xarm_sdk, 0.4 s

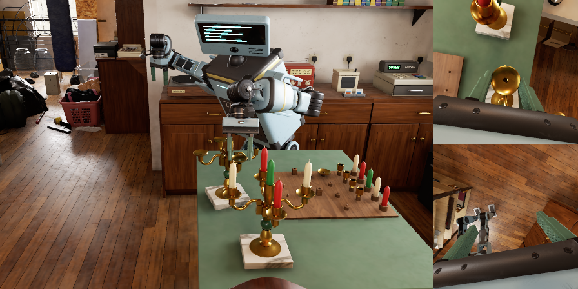R 320 -388 234, 0 0 -100, 0 -100 0, 110. L 601 556 205, 27 32 -91, 79 -61 2, 49. Base. Camera 1362 1376 702, -58 -72 -38, -78 63 1
right.set_servo_cartesian([320.0, -388.1, 233.7, -180.0, 0.0, -0.1])
right.set_gripper_position(850)
left.set_servo_cartesian([600.8, 556.4, 205.2, 178.6, -24.8, 52.8])
left.set_gripper_position(381)
base.move(0.0, 0.0, 0.0)

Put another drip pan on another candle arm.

left.set_servo_cartesian([601.0, 556.2, 200.8, 179.1, -25.1, 52.6])
left.set_gripper_position(304)
base.move(-0.1, 0.0, 0.0)
